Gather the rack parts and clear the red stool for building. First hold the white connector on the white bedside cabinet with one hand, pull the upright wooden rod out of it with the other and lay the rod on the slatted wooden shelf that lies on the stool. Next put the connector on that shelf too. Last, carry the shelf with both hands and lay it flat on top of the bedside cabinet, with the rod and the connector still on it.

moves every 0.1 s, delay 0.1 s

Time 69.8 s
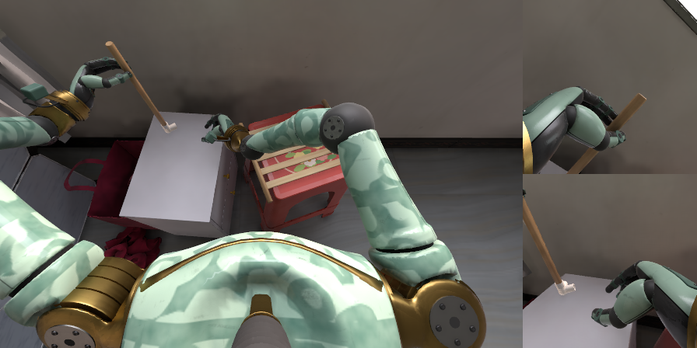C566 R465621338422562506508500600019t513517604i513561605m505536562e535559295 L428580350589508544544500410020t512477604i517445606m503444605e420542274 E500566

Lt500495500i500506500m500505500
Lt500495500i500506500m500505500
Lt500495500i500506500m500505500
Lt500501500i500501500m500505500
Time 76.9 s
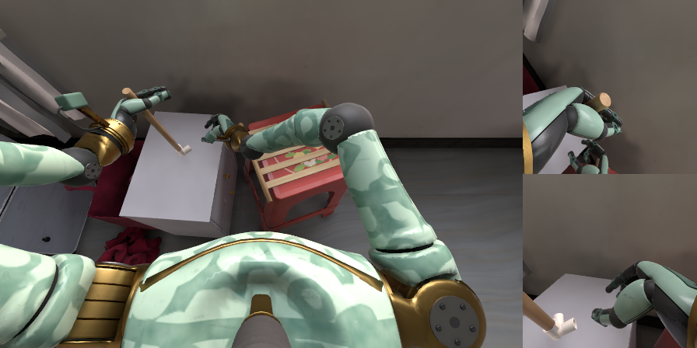C566 R465621338422562506508500600019t513517604i513561605m505536562e534559295 L455576329575509566563458434000t512464604i519460605m503459605e434518257 E500566

R499500498 L500500499502502503500t501494498i498505498m500502499
R498501497 L500502500504505507500t501497499i499502499m500501499
R497501495500500501500 L498503501505507510500t500501500i500499500m500499500
R495501494 L497504502506508512500t500506500i501492501m500492500
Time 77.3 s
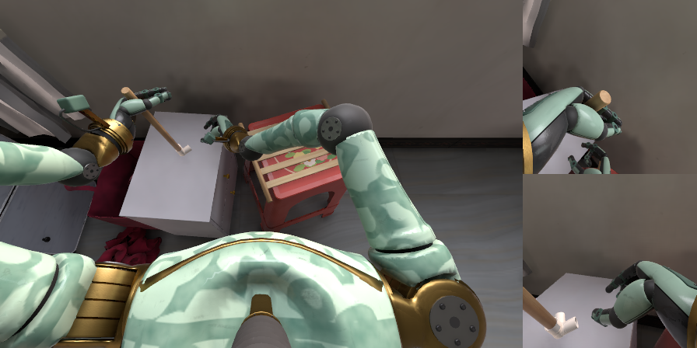C566 R464621338421562506508500600019t513517604i513561605m505536562e534559295 L455577330577512562562465430000t512465605i518459605m503459605e434519258 E500566

R493502492500501501500 L497504503507509513500t501505500i500493500
R492503491501501502500e497509500 L497505504507509514500
R491503490e498512501 L497505503506509514500
R491503490500500502500e498513501 L496505503506509513500i499499500
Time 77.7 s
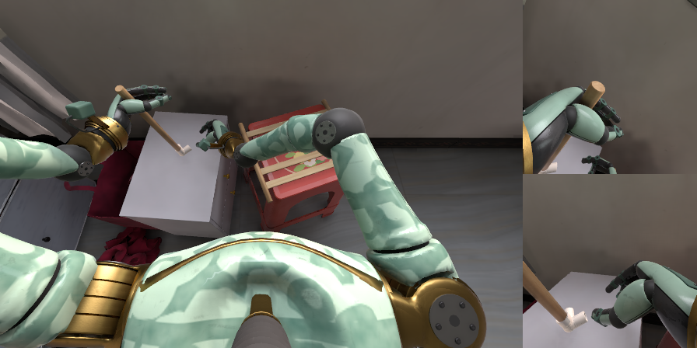C566 R461622334420560507509500600019t513517604i513561605m505536562e532561295 L454579331582522553557484419005t512470605i519452605m503452605e431521261 E500566

R491503490500501502500e496512500 L496504503507509513500
R492503491e496509499 L497504502507509513500
R493502492500500501500e496508499 L497504502506508513500
R494501493e500508500 L497503501505507512500
